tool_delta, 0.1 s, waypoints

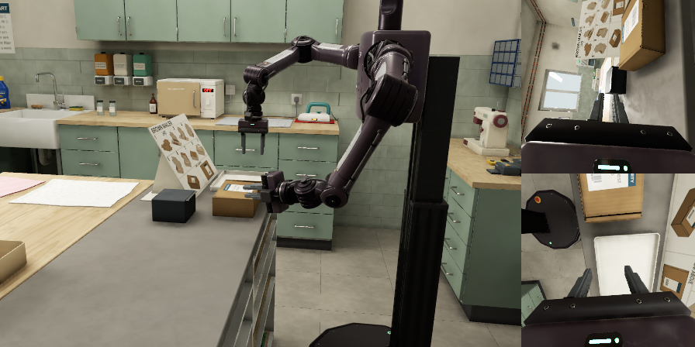R -23 359 1698, 0 100 0, -99 0 11, 60. L -28 388 1266, -78 17 60, 19 98 -2, 14. Base. Camera 517, 0 26 97, 100 -2 0

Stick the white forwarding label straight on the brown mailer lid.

R499500500501500500500 L501501500500500500500 B500499500
